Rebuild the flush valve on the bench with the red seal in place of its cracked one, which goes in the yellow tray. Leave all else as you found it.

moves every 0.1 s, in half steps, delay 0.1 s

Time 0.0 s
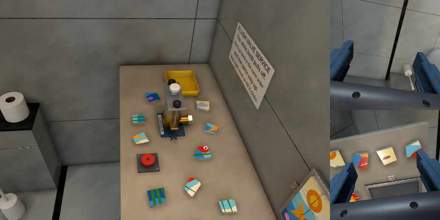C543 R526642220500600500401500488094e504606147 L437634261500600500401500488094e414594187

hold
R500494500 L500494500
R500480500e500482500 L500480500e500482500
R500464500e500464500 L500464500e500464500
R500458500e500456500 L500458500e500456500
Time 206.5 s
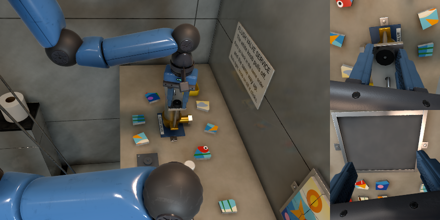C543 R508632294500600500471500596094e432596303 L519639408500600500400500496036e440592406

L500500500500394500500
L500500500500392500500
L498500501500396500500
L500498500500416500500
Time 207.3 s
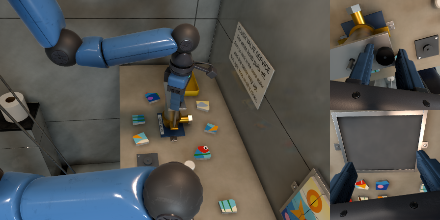C543 R508632294500600500471500596094e432596303 L519639408500600500468500405036e440592406

L500500500500498500500
hold
hold
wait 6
L500500500500524500500
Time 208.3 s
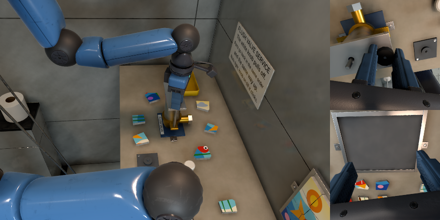C543 R508632294500600500471500596094e432596303 L519639408500600500471500404026e440591406

L500500500500550500500
L500500500500574500500
L500500500500594500500
L500500500500604500500
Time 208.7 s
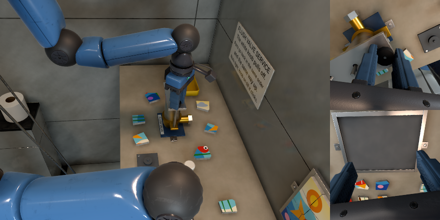C543 R508632294500600500471500596094e432596303 L519639408500600500433500426026e440591406

L500500500500606500500
L500500500500608500500
L500500500500608500500
L501500502500606500500
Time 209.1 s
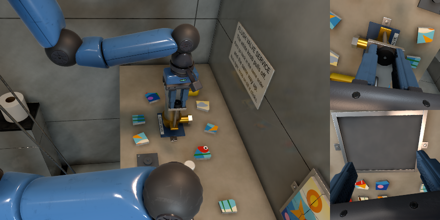C543 R508632294500600500471500596094e432596303 L519640408500600500401500488026e440591406

L501500502500606500500
L500500500500606500500
L500500500500606500500
L500502500500606500500
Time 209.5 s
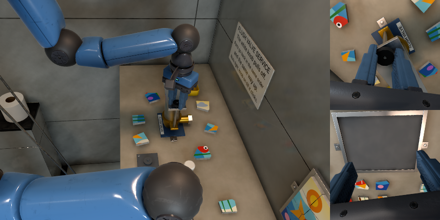C543 R508632294500600500471500596094e432596303 L519640408500600500430500571026e440592406

L500502500500608500500
L500502500500608500500
L500502500500606500500
L500502500500606500500
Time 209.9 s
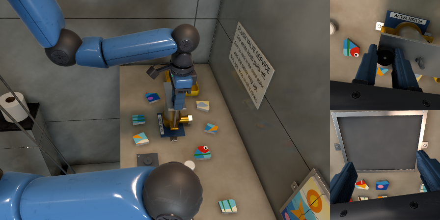C543 R508632294500600500471500596094e432596303 L519640408500600500504500600026e440591406

L500502500500606500500
L500502500500606500500
L500502500500608500500
L500502500500608500500
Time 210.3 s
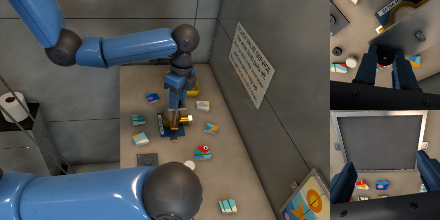C543 R508632294500600500471500596094e432596303 L519640408500600500575500566026e440591406

L500502500500606500500
L500502500500606500500
L500502500500606500500
L500502500500606500500
